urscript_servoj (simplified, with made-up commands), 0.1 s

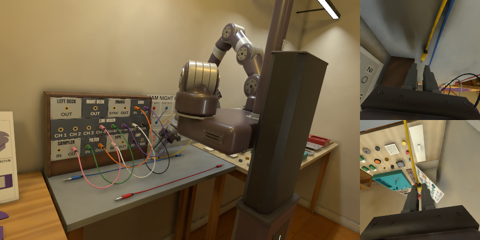R joints 10 33 5 114 113 -44 -43, 425 -395 299, 0 -64 -77, 100 -1 0, 12. L joints -38 87 1 57 142 -63 -33, 474 17 56, 9 63 -77, -99 14 0, 18. Torso joints 832. Base. Camera -372 647 456, 72 -66 -21, -65 -75 12
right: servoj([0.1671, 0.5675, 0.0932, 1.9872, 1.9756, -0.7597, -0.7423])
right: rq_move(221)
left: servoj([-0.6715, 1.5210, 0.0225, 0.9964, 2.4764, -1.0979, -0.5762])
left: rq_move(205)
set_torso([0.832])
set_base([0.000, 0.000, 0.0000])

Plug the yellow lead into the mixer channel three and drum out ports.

right: servoj([0.1645, 0.5659, 0.0920, 1.9878, 1.9796, -0.7616, -0.7446])
right: rq_move(255)
left: servoj([-0.6699, 1.5155, 0.0262, 1.0035, 2.4720, -1.0915, -0.5718])
